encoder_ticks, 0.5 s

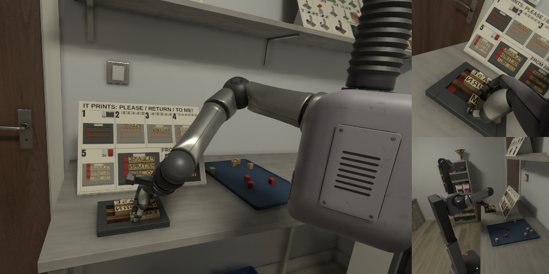R joints 100 17 56 113 47 77 -25, 477 22 29, 22 26 -94, 77 -63 1, 16, tips 14 19 104, 13 58 105, 6 38 53, -9 37 47. Torso joints 821. Base. Camera 74 439 379, 46 -86 -23, -86 -49 10
3190,2243,2685,3332,2585,2929,1769,16,14,19,104,13,58,105,6,38,53,-9,37,47,821,0,0,2048

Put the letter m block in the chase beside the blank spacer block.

3201,2246,2691,3340,2597,2933,1763,18,14,20,104,13,63,105,6,38,53,-9,37,47,821,0,0,2048
